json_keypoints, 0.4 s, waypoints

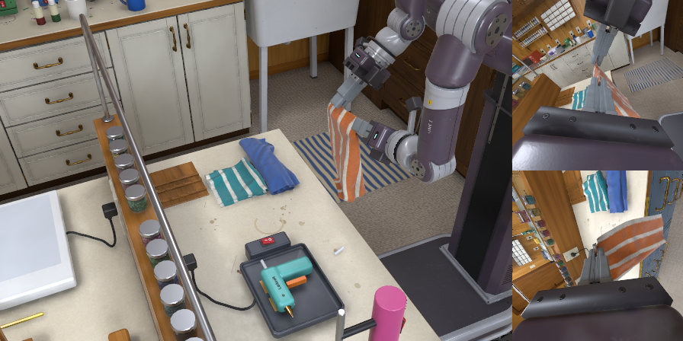R 407 -33 1059, 70 1 -72, -72 -2 -70, 3. L 406 65 1056, 11 -97 -23, -81 4 -58, 3. Base. Camera 948 925 1780, -25 -72 -64, -93 36 -4
{"right": {"points": [323.9, -34.1, 1145.6, 415.5, -33.2, 1067.3, 399.3, -33.5, 1051.6]}, "left": {"points": [392.2, 180.8, 1083.4, 396.7, 65.1, 1049.8, 415.2, 64.2, 1062.9]}, "base": [0.0, 0.0, 0.000]}

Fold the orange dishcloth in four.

{"right": {"points": [321.9, -34.2, 1146.5, 412.5, -33.3, 1067.2, 398.1, -33.6, 1053.3]}, "left": {"points": [390.2, 180.8, 1084.2, 394.0, 65.2, 1050.1, 413.8, 64.2, 1064.2]}, "base": [0.2, 0.0, 0.000]}
